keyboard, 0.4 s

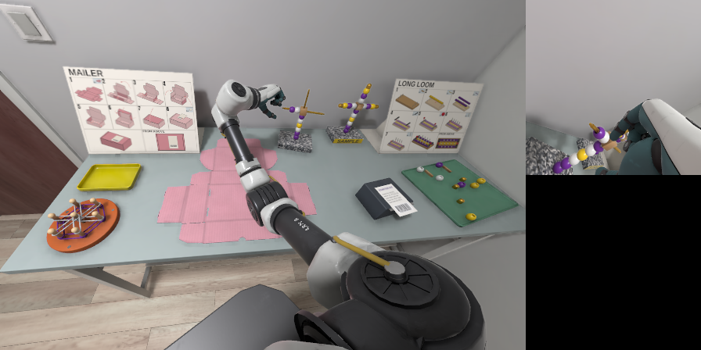R 81 334 627, 61 75 25, 34 -53 78, 23, tips 15 20 124, 15 73 125, 6 44 74, -10 40 66, -22 39 59. Base. Head -35 41. Camera 534, 7 75 66, 100 -9 0

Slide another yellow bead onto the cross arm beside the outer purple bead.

> a2 s2 j1
